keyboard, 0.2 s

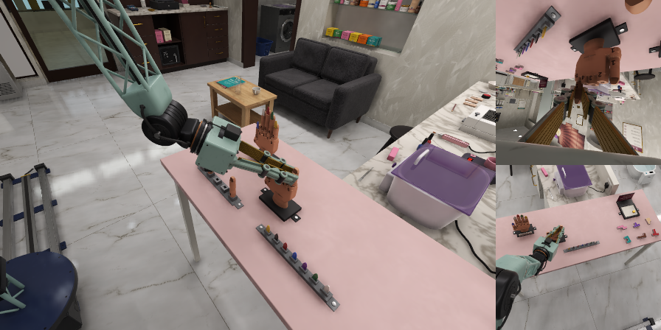R 123 418 453, 91 41 -6, 7 -1 100, 18. Camera 1395, 2 65 76, 100 -3 0

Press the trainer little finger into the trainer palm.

> f5 x9
